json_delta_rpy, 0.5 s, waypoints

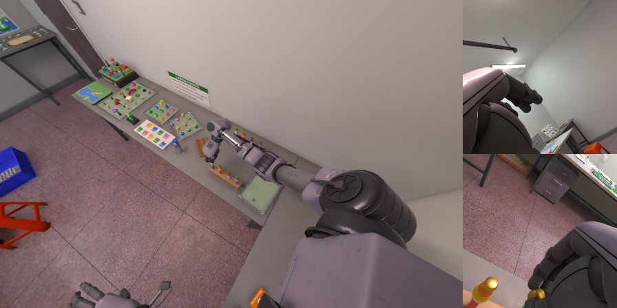R 515 -349 190, 0 1 -100, 14 99 1, 8, tips 15 35 124, 21 58 125, 5 58 125, -12 43 56, -28 40 51. L 443 257 384, 75 26 -61, -59 -17 -79, 96, tips 15 12 123, 26 -105 124, 5 -106 125, -16 -106 122, -40 -102 103. Base. Camera 197 -55 983, 28 -42 -87, -83 -55 0

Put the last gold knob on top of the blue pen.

{"right": {"position": {"x": 22.6, "y": 1.6, "z": -3.2}, "rotation": {"roll": -0.5, "pitch": 0.1, "yaw": 3.1}, "grip": 0.00, "thumb": {"thumb_x": 0.5, "thumb_y": 7.5, "thumb_z": -2.5}, "index": {"index_x": 0.0, "index_y": -3.5, "index_z": -1.0}, "middle": {"middle_x": 0.0, "middle_y": -6.1, "middle_z": -2.4}, "ring": {"ring_x": 0.2, "ring_y": -0.6, "ring_z": 0.5}, "little": {"little_x": 0.0, "little_y": 0.0, "little_z": -0.1}}, "left": {"rotation": {"roll": -0.1, "pitch": 0.0, "yaw": -0.1}}, "base": {"forward": 0.1, "left": 0.0, "turn_left": 0.0}}
